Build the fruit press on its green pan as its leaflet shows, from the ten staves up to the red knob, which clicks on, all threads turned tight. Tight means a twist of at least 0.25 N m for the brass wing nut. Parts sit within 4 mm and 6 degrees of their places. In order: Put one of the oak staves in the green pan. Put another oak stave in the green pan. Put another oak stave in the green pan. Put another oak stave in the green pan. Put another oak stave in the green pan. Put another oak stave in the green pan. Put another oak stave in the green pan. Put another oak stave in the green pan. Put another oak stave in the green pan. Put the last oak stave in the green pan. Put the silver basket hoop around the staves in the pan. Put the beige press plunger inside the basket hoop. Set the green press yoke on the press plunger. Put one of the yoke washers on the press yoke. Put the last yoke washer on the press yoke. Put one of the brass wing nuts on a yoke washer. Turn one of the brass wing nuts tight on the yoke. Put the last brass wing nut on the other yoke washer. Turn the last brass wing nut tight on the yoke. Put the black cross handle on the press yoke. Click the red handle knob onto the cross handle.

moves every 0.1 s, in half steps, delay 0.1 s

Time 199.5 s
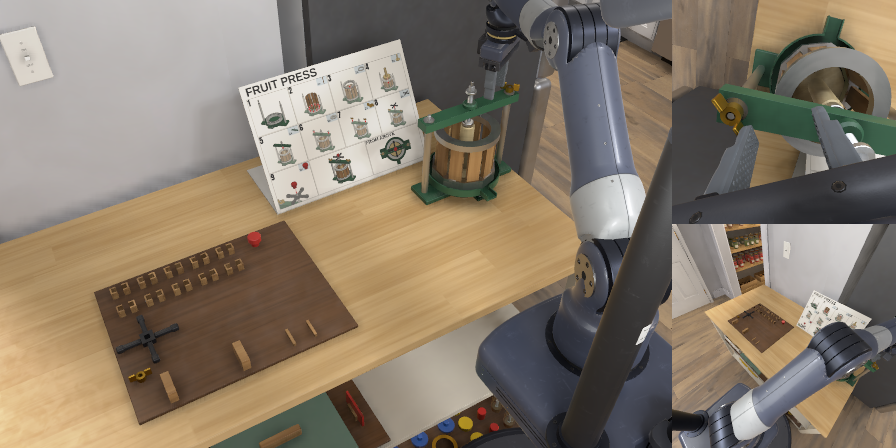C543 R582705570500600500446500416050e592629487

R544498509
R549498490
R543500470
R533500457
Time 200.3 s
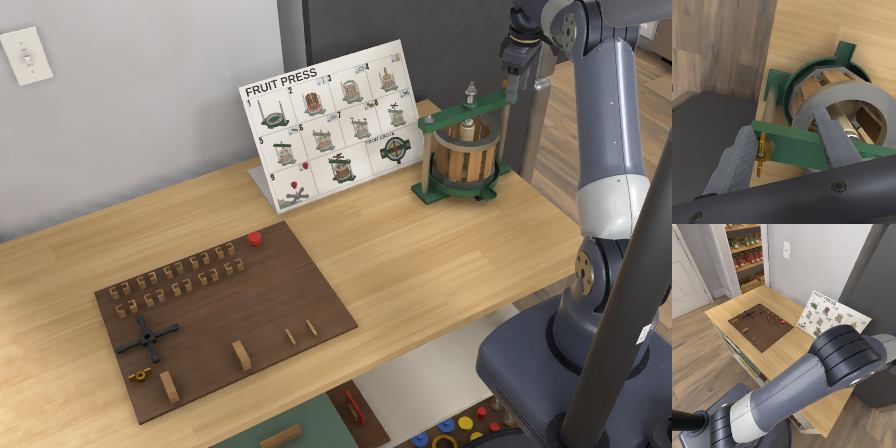C543 R592705564500600500446500416051e597622482

R453498509
R458498525
R472498539
R494498543
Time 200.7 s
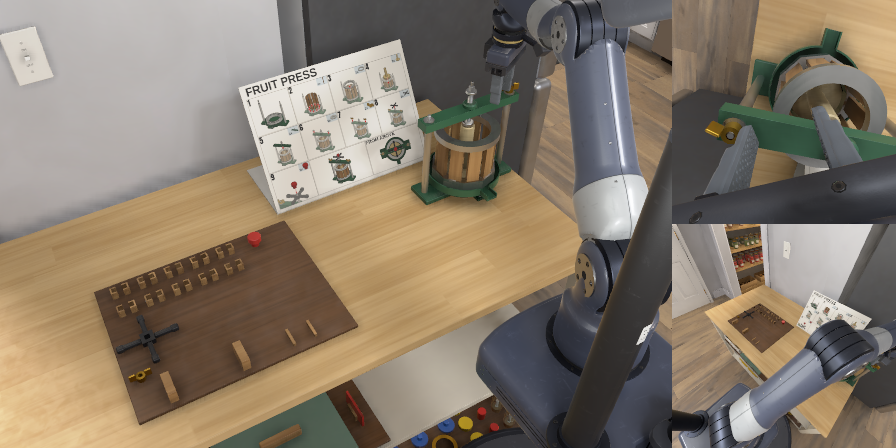C543 R583705566500600500446500416051e593625484

R521500534
R534502524
R536504523
R528508519501498498500
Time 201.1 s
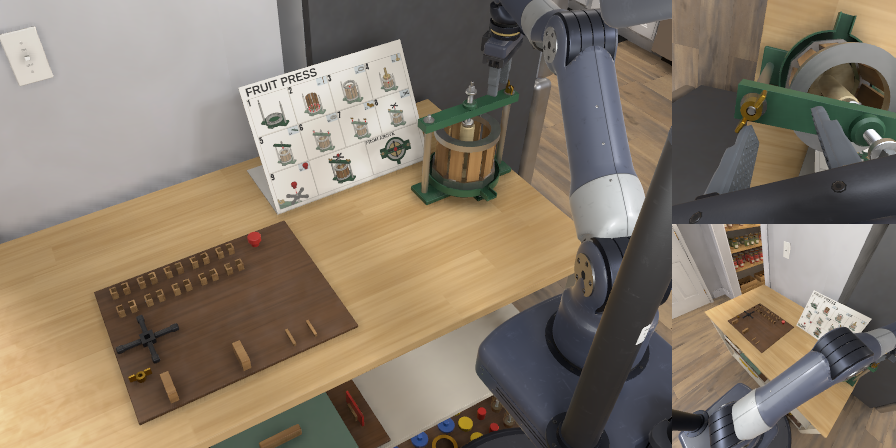C543 R585706573500600500446500416050e593632490

R525510504501484498500
R523510490500470500500
R516502489502476501500
R506500495
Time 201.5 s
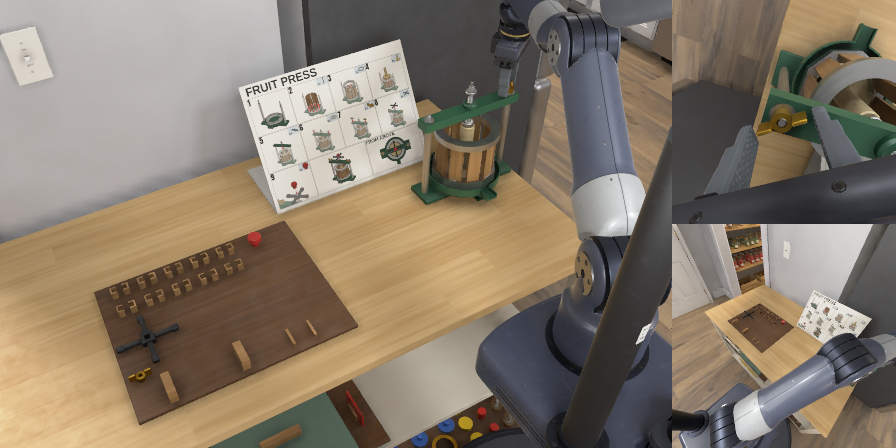C543 R591708575500600500457500410051e596634491

hold
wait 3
R500498497
R498498496
hold
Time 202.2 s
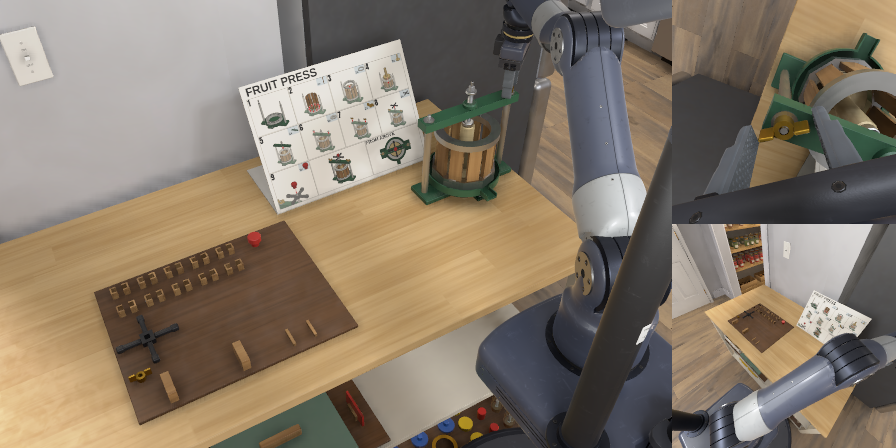C543 R592708575500600500460500408051e596633491

hold
hold
R502498497500500500479
hold
hold
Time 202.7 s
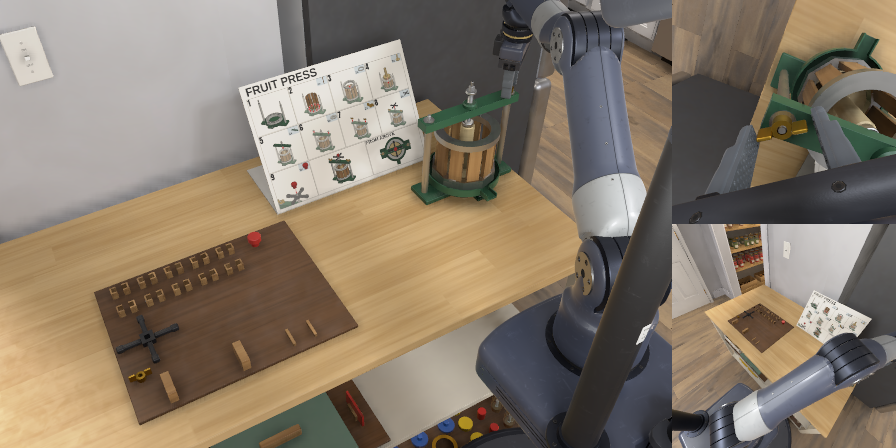C543 R592708574500600500460500408045e596633490

R499498494
R499498494500524500500
R499498494500566500500
R499498494499594502500
